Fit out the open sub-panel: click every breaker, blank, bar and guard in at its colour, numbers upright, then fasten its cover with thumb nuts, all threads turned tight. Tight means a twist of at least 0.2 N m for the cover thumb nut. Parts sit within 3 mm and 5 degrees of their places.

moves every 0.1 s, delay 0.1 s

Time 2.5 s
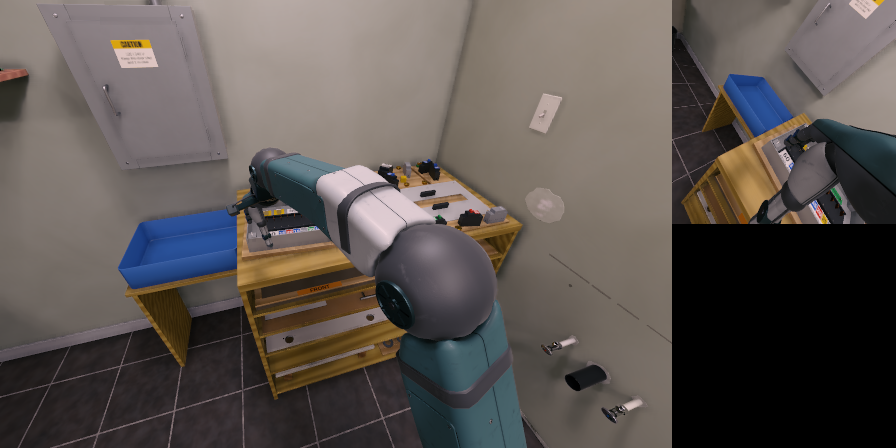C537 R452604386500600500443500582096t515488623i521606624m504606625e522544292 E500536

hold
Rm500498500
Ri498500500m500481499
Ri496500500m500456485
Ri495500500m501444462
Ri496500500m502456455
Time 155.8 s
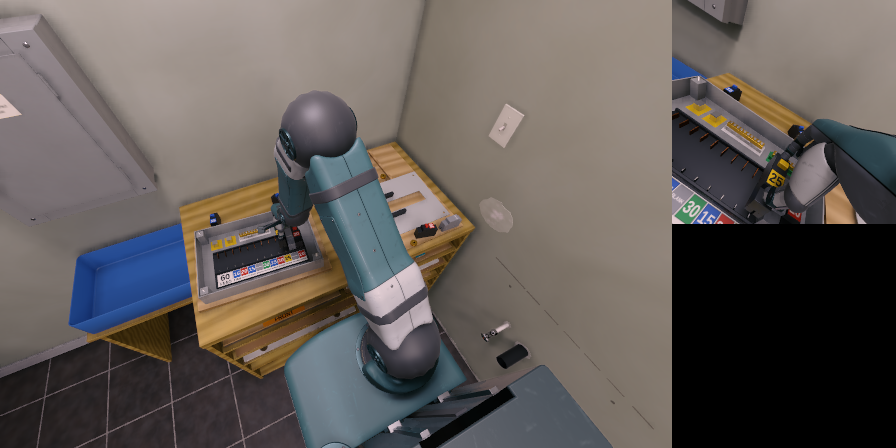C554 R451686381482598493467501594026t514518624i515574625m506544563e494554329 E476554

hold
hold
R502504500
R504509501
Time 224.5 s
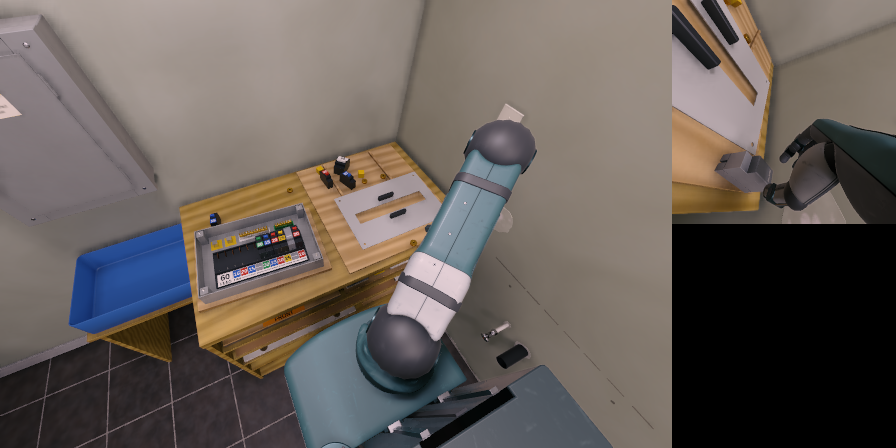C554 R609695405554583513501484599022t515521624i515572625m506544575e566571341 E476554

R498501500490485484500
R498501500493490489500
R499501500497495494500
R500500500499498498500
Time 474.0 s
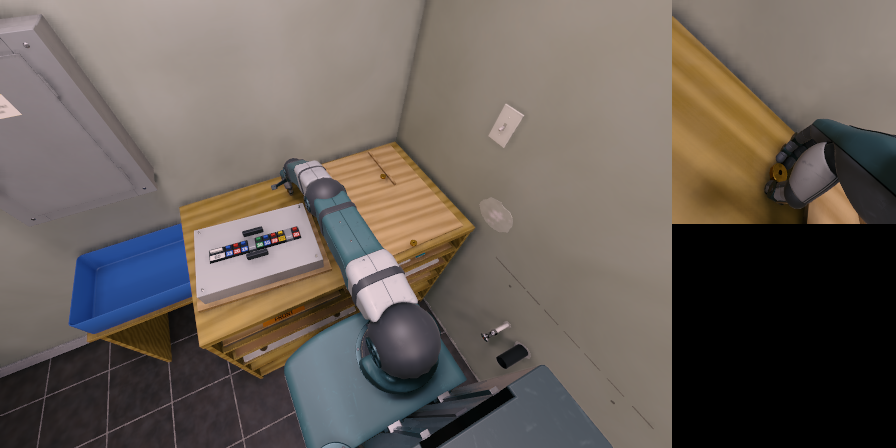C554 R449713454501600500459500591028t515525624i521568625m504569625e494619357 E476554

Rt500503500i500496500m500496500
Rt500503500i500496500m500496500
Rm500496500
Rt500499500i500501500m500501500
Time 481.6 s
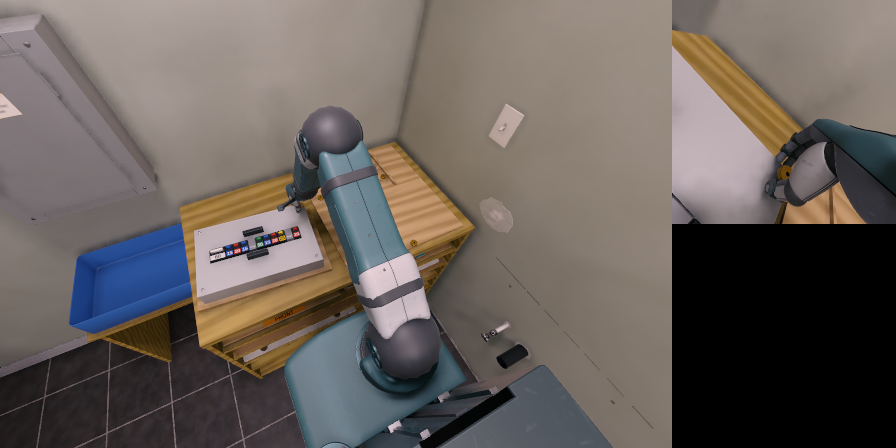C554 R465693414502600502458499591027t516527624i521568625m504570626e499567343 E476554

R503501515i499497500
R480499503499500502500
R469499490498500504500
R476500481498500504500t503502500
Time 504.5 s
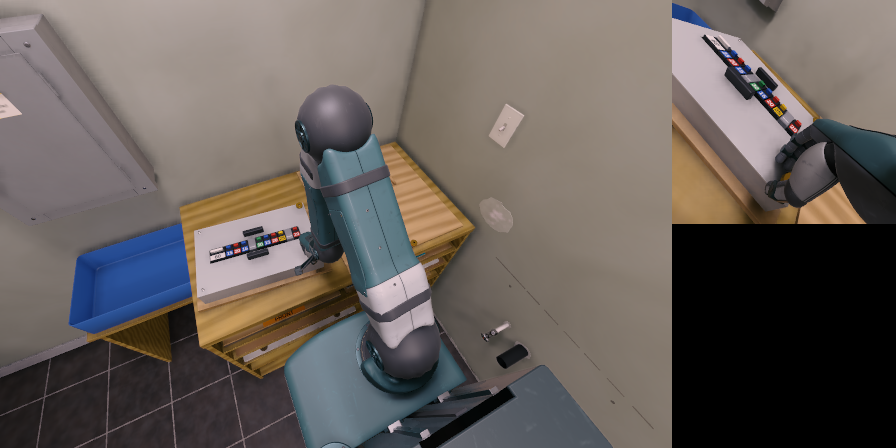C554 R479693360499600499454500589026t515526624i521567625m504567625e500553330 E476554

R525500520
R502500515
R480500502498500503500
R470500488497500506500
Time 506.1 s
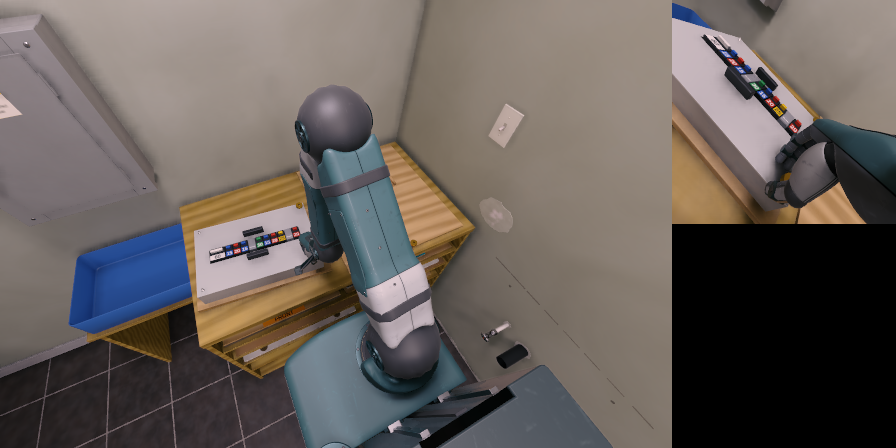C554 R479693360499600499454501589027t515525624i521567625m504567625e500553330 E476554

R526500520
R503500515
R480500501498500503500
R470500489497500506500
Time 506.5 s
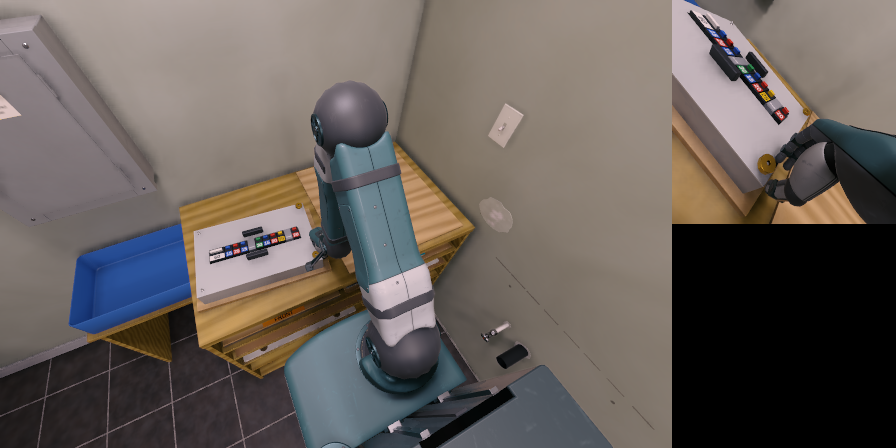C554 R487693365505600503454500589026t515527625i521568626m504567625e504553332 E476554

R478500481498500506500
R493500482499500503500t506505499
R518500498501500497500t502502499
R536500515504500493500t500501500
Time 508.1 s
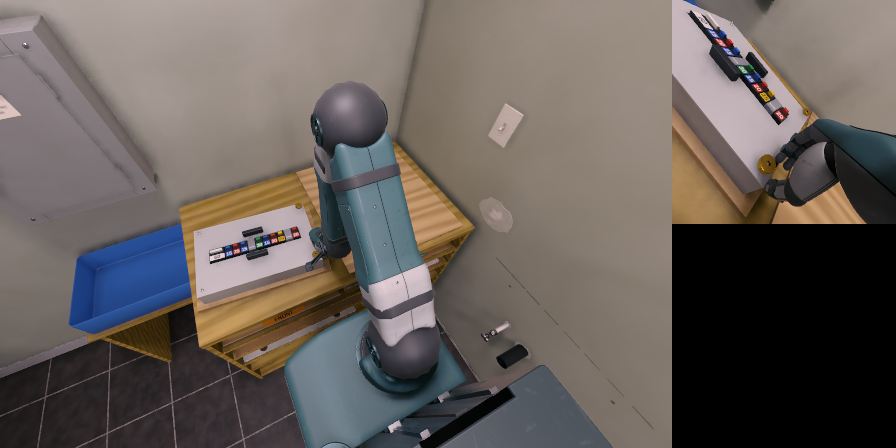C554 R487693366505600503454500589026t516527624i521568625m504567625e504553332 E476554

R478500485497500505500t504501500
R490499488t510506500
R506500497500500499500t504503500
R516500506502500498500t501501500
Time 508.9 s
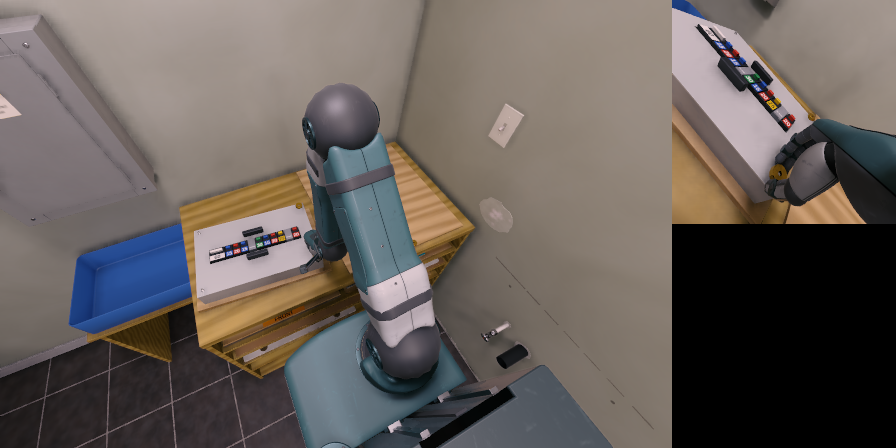C554 R483693362502600501454500589026t516527625i521567625m504567625e502553331 E476554

hold
hold
R502495501500501500500
R507490502500502500500t500495500i500505500m500505500
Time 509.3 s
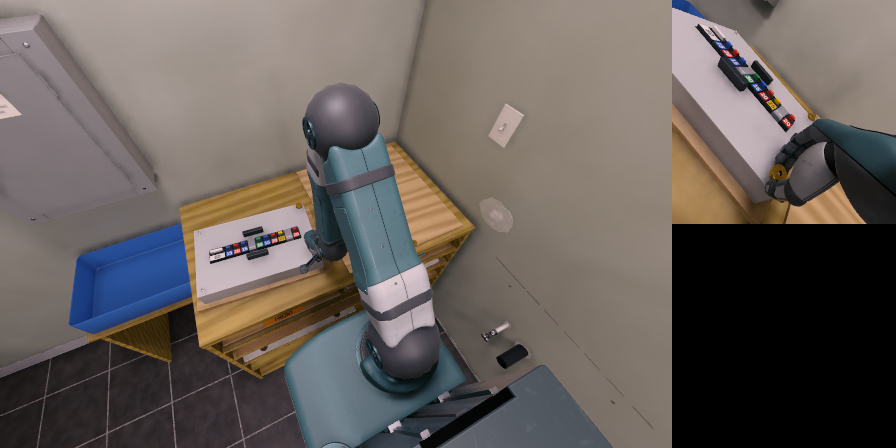C554 R483693363502600501454500589026t515527625i521567625m504567625e502553331 E476554

R524494506500507500500
R542502510500513500500
R555508514500518500500
R561510515500519500500
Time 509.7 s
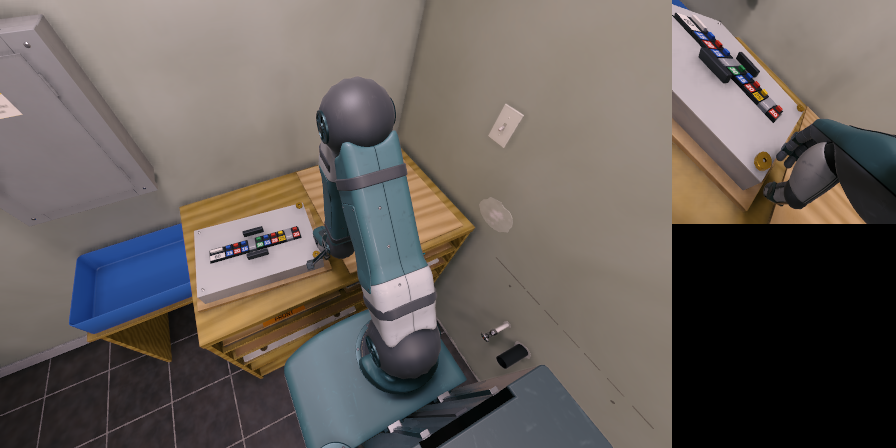C554 R490691364502600501460500592034t515523625i521571625m504571625e508551332 E476554

R564510515500520500500
R566510515500520499500
R566511515500520499500
R566511515500519499500
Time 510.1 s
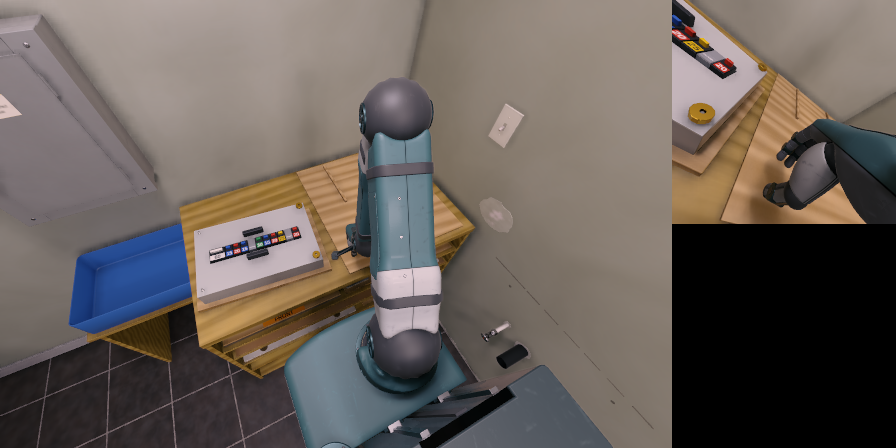C554 R517695371502600500491500600035t515522625i521572625m504572625e523555339 E476554

R566510515500518499500
R567510515500518499500
R567511515500517499500
R566511514500516499500
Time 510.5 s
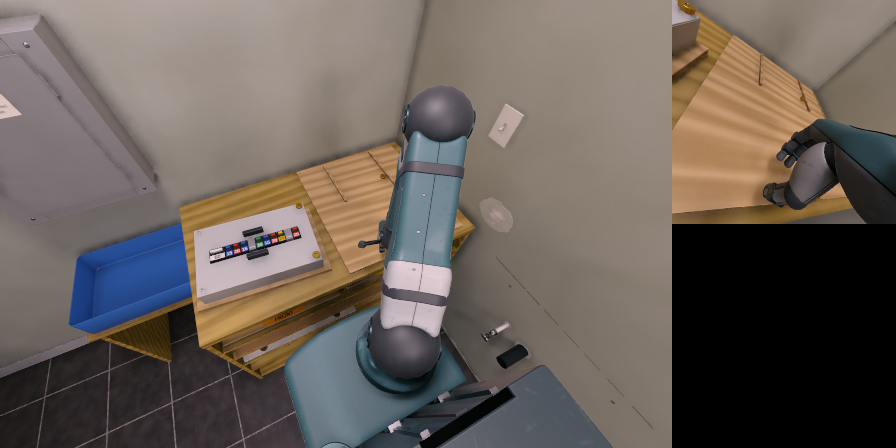C554 R543700378501600499518500598035t515522625i521572625m504572625e540559342 E476554

R561509513501514499500
R554508511501511499500
R541506508500508499500
R526504505500505499500
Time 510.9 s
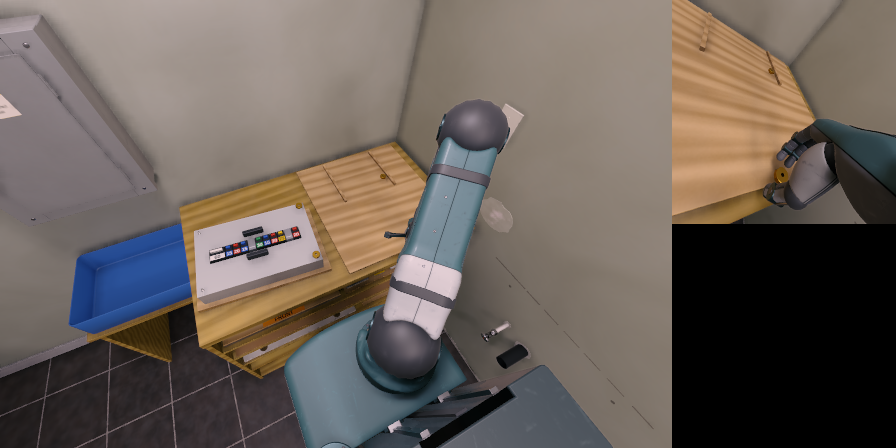C554 R567704383501600499537500593035t515522625i521572625m504572625e554565342 E476554

R513501502
R505500500
hold
R500500499500500500500
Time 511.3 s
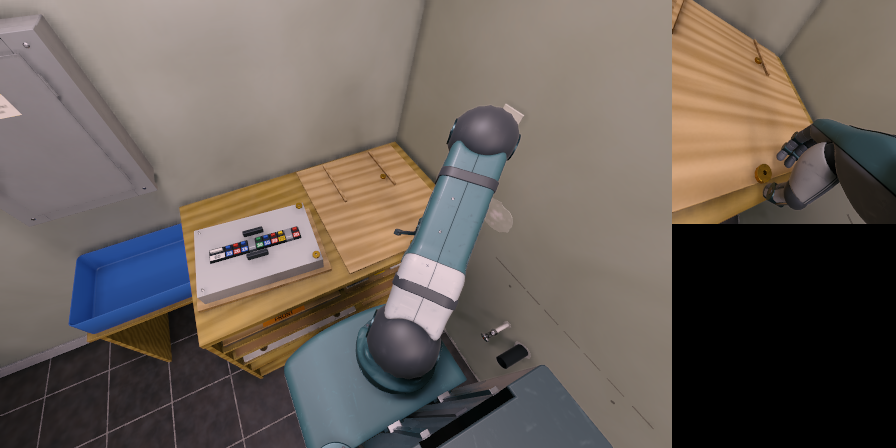C554 R574705385502600499541500591035t515522625i521572625m504572625e558566342 E476554

hold
R500500500
R498503502
R493508504500498500500
R491512504
R494514502500498500500
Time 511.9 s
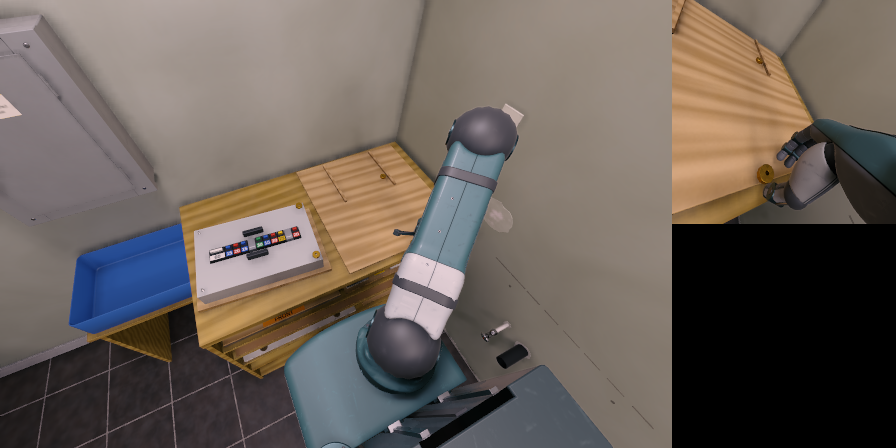C554 R573707385502600499540500592035t515522625i521572625m504572625e557567343 E476554

R497512501
R499506500
hold
hold
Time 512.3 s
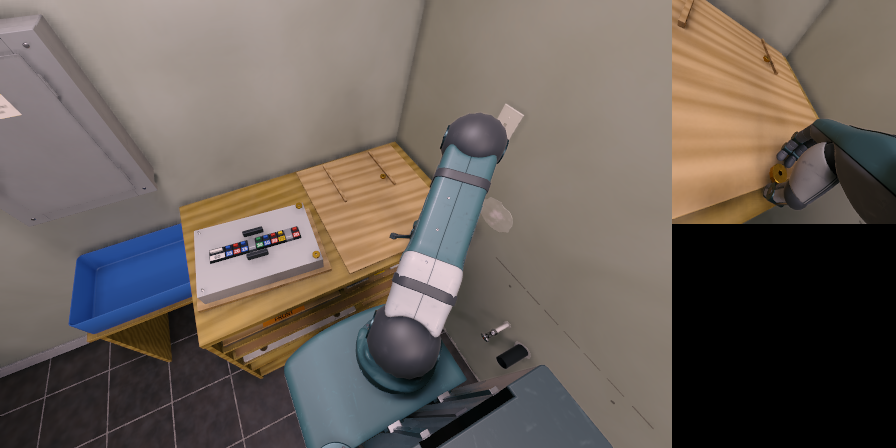C554 R572711386502600499539500592035t515522625i521572625m504572625e557571346 E476554

Rt500507500i500495500m500495500
hold
Ri500495500
Rt500505500i500495500m500495500
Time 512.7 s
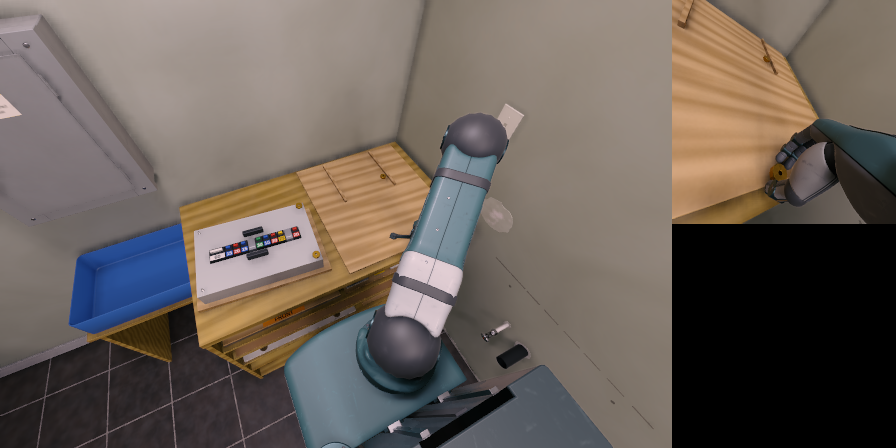C554 R572711386502600499539500592026t515527625i521568625m504568625e557571346 E476554

Rt500505500i500495500m500495500
Ri500495500m500495500
Rt500499500i500499500m500498500
Rt500507498i500496499m500499499
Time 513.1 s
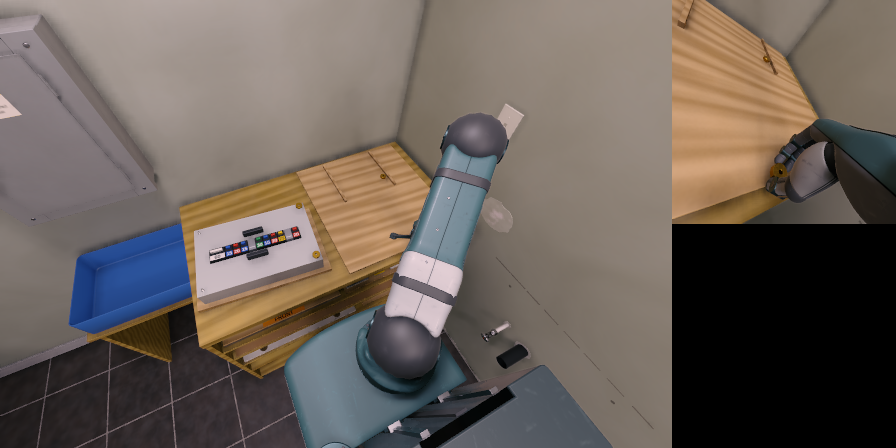C554 R572711386502600499539500592020t515529625i521565626m504564625e557571346 E476554

Rt501513496i499493498m500498499
Rt501518494i499490496m500496498
hold
Rt501513496i500491497m501495498
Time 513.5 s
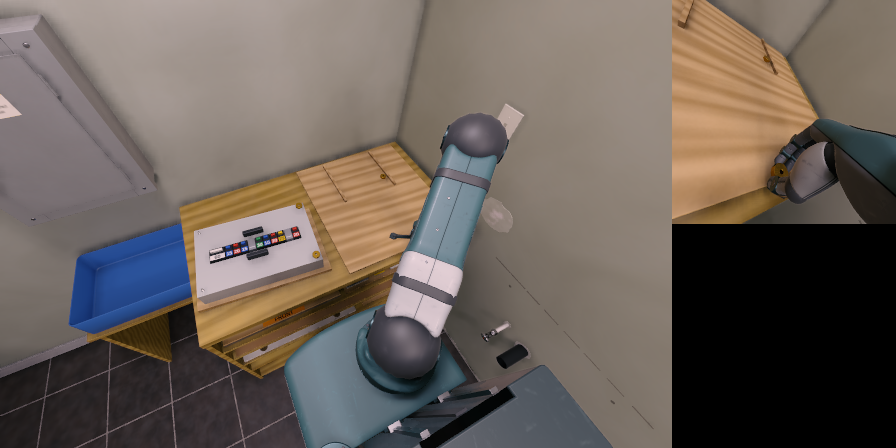C554 R572711386502600499539500592017t515532624i521563625m504565625e557571346 E476554

Rt502510497i500493498
hold
hold
R500493500
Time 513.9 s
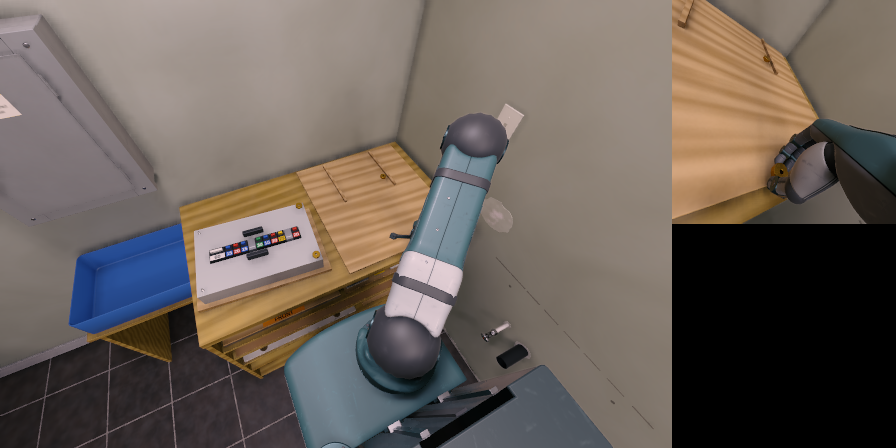C554 R572711386502600499539500592018t515531624i521563625m504564625e557571346 E476554

R500486500
R500482500
R500483500
R500489500
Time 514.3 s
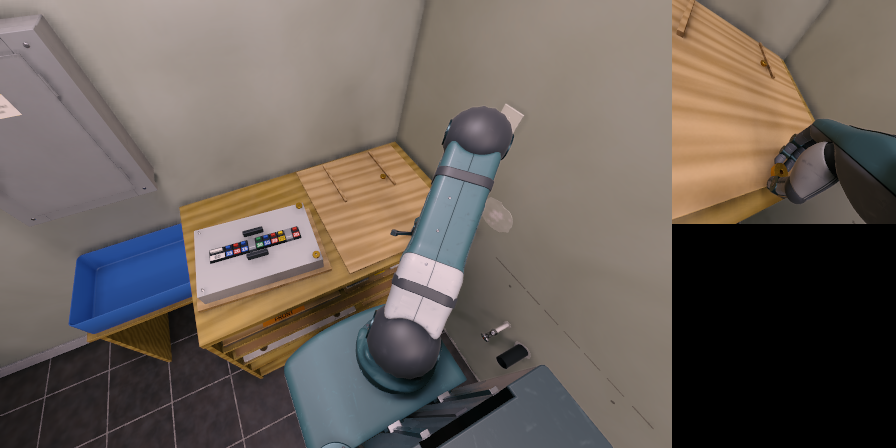C554 R572707386502600499539500592018t515531624i521563625m504564625e556567343 E476554

R500495500
R500499500
hold
R500499500
R499492500
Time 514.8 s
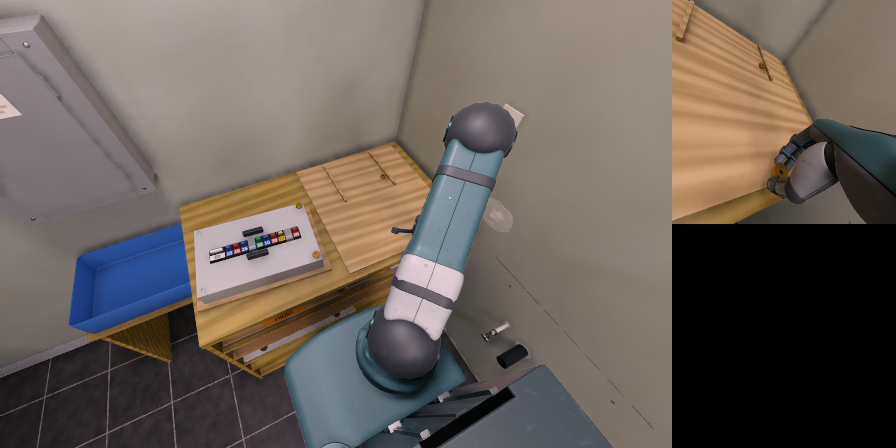C554 R572704386502600499539500592018t515531624i521563625m504564625e556565342 E476554

R496483499500499500500
R484472500500496500500
R469465500500493500500
R452470500500489500500
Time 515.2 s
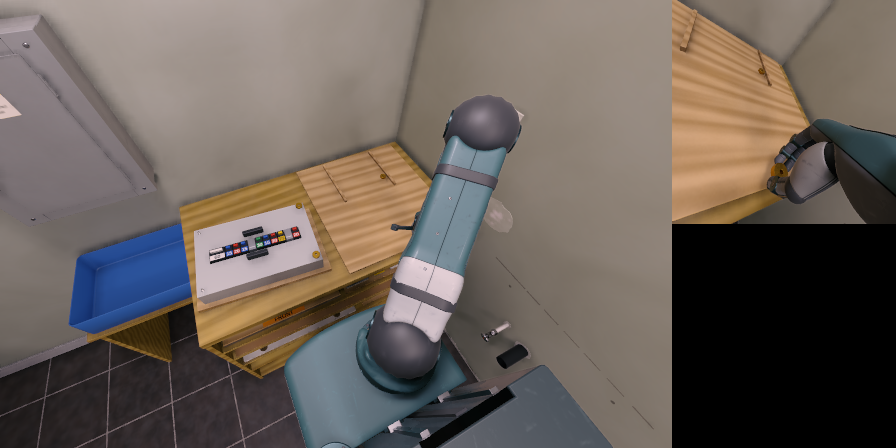C554 R569697386502600500536500593018t515531624i521563625m504564625e552559338 E476554

R440480500500486500500t502512497i499492498
R433490501500483500500t502514496i499491498m500494498
R430495501500482500500t502515496i499490498
R429498500499482501500i500490497
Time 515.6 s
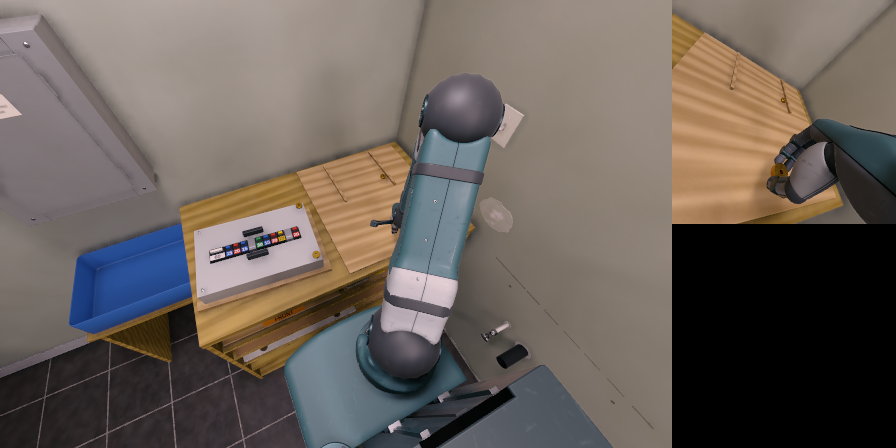C554 R546687386503600500518499598017t516531624i521563625m504564625e539550333 E476554

R428498500499482501500
R428498500500482501500
R428498500500482501500
R427497500500482501500
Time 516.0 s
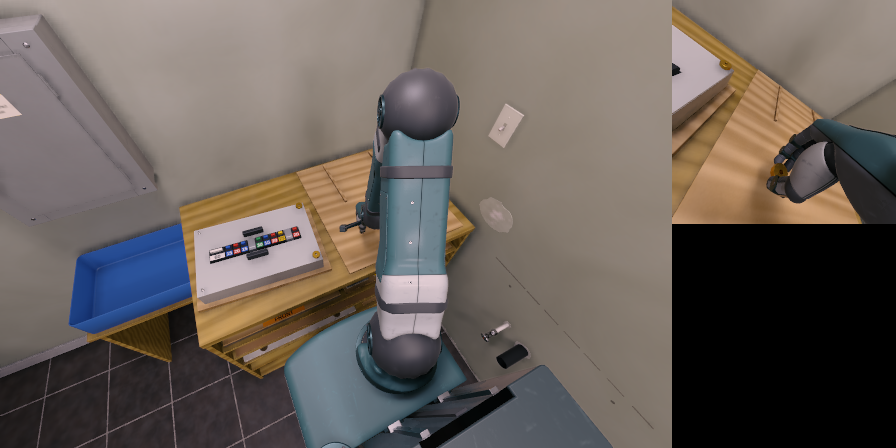C554 R522686386503600500495500600017t516531624i522563625m504564625e524549333 E476554

R427497500500482501500
R427498499500483501500
R427498500500484501500
R428498499500485501500
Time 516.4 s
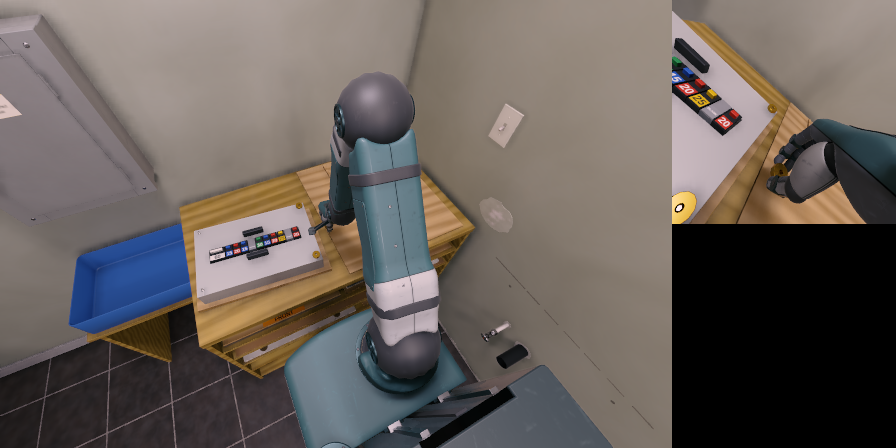C554 R489685386502600501466500594017t516531624i522562625m504564625e511549331 E476554

R428497499500485501500
R428497499500486501500
R428498499500486501500
R428498499500487501500
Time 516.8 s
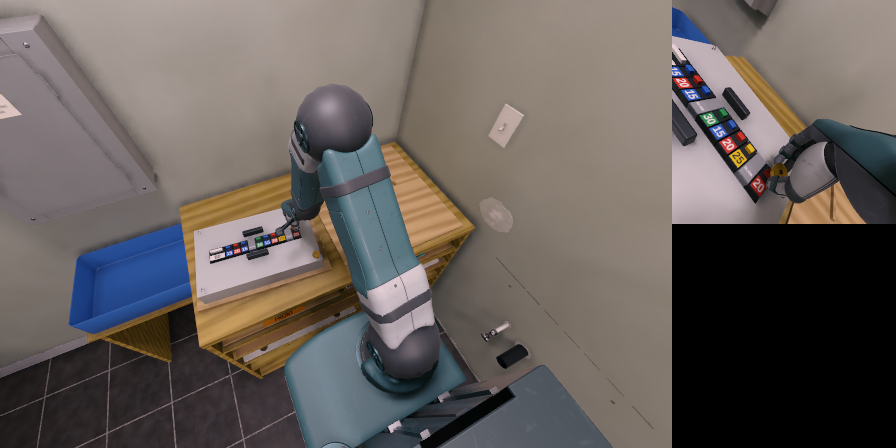C554 R461684386502600501447500585017t516531624i522562625m504564625e498552329 E476554

R428498498500488501500
R429497498500489501500
R429497499500490501500
R429497499500490501500
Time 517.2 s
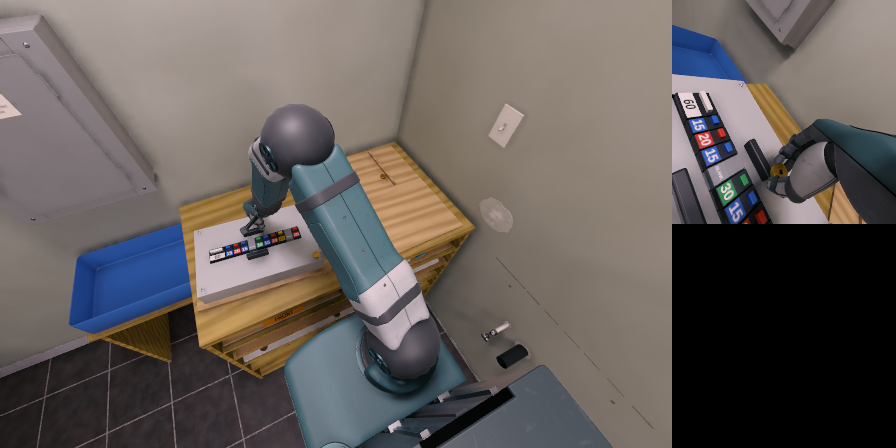C554 R432683385502600501433500574017t516531624i522562625m504564625e486558327 E476554

R430498499500491501500
R430499499500492501500
R431500499500492501500
R435505499500493501500
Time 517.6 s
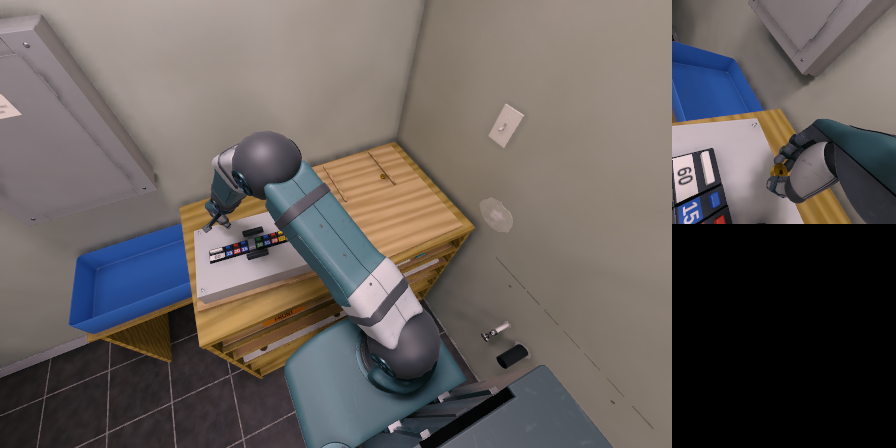C554 R406682385502600501425501566017t516531624i522562625m504564625e474568326 E476554

R444511499501494501500
R464516500501496501500
R482516500
R494510500
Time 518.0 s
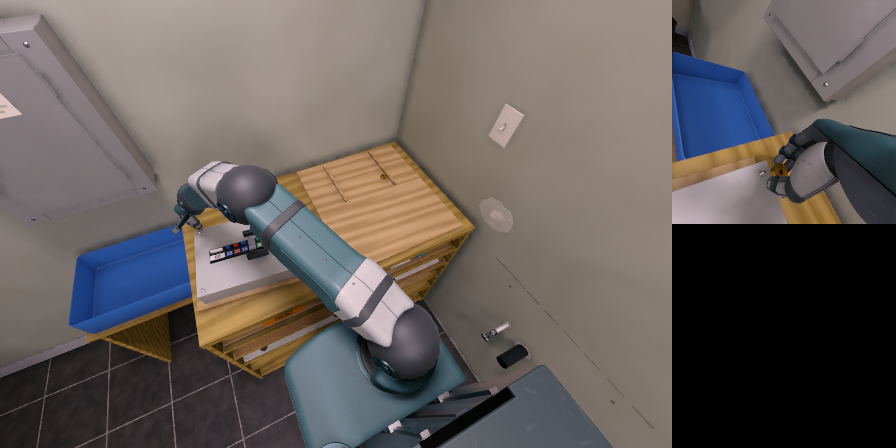C554 R381686385502600501418501558017t516531624i522562625m504564625e464583326 E476554

Rt502511497i499494498m500496498
R500501500
hold
Rm500496499
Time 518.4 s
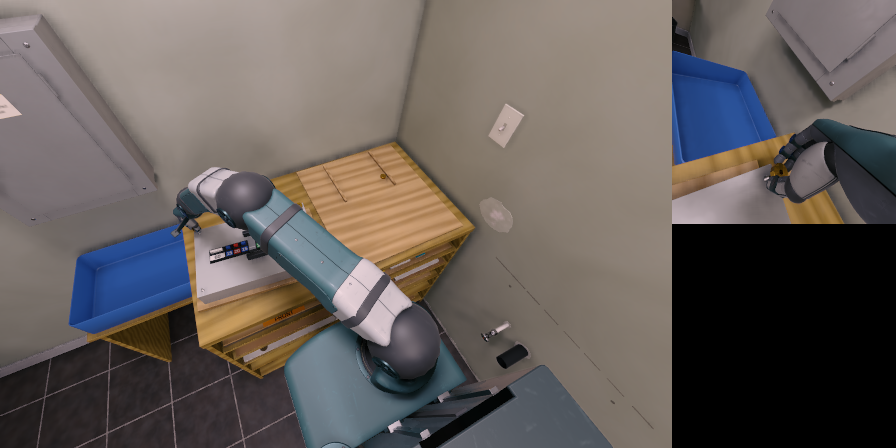C554 R379688385501600502418500558017t516531624i522563625m504564625e463586327 E476554

hold
hold
hold
hold
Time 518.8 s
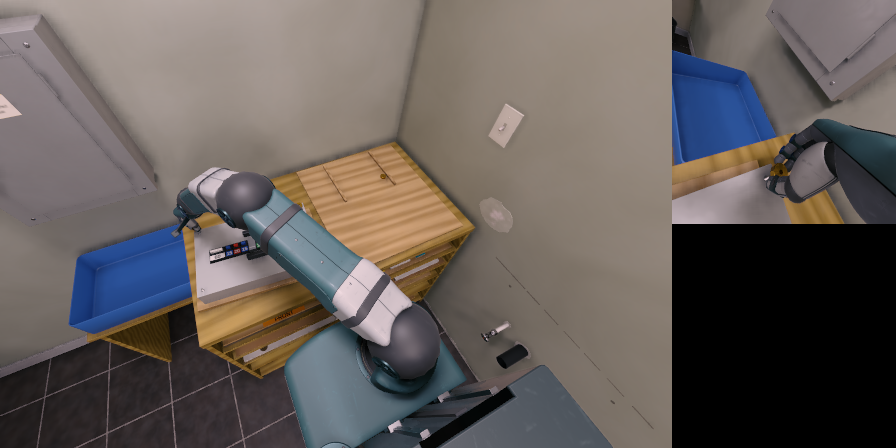C554 R379688385501600502418500558017t516531624i521563625m504564625e463586327 E476554

R501504498
R502508497
R501510498
R500509499
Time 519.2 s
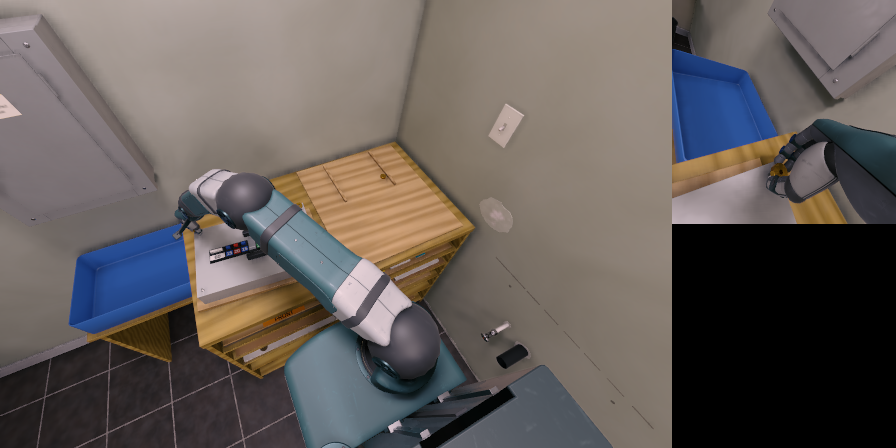C554 R379691384501600502418500558017t516531624i521563625m504564625e463587327 E476554

R500506500
hold
hold
Rt500508498i499494499
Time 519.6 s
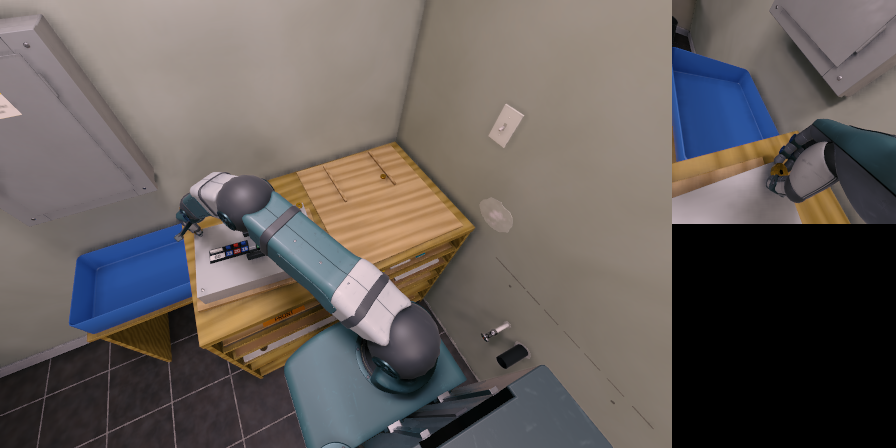C554 R379693384501600502418500558019t517531624i521564625m504565625e462588327 E476554

Rt500503499i500498499m500499499
Rt500499500i500501500m500501500
Rt500497500i500503500m500503500
Rt500497500i500503500m500503500
hold
Rt500498500m500501500
Rt500498500
Rt499498500
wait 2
R493501492499500500500
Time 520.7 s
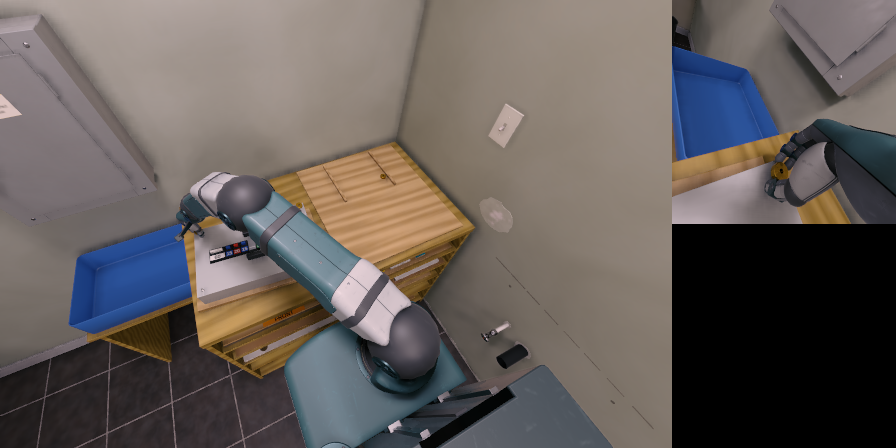C554 R379693384501600502418500558026t516527624i521567625m504568625e462588327 E476554

R488502485497501501500
R492501485
R502500493
R517499514502500499500
